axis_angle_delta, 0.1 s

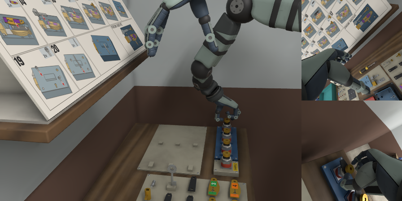R 323 -513 854, 0 0 -100, -98 -19 0, 17, tips 14 19 90, 14 60 91, 5 37 62, -9 34 55. L 488 20 1233, 0 0 -100, -100 0 0, 81, tips 13 10 103, 18 -89 104, 3 -89 105, -11 -90 102. Base. Camera 494 501 1320, 10 -93 -34, -99 -9 -6

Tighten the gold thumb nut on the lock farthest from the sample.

right position: -0.2 0.0 0.1; rotation: 0.00 0.00 1.00 24.9; gripper: 1.7; thumb: 0.0 0.0 0.0; index: -0.1 0.0 0.0; middle: 0.0 0.0 -0.1; ring: 0.0 0.0 0.0
left position: -0.1 0.2 0.0; rotation: -1.00 -0.08 0.06 0.1
base: 0.0 0.0 0.0
